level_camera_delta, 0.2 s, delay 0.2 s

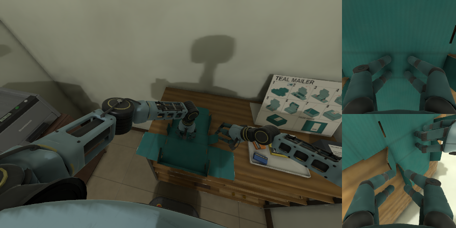R 262 602 337, -43 77 46, -63 -63 46, 16, tips 19 -14 130, 19 18 131, -19 18 131, -19 -18 131. L 83 669 366, 1 100 0, -97 1 26, 32, tips 18 25 130, 19 -23 131, -19 -24 131, -19 19 130. Base. Camera 1546, 0 79 61, 100 0 0

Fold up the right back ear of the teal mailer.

R441498516508496511517t500483505i500500500m500501500r500500501 L497511500500500500509t501503502i500493502m500501501r500511501 B500500501
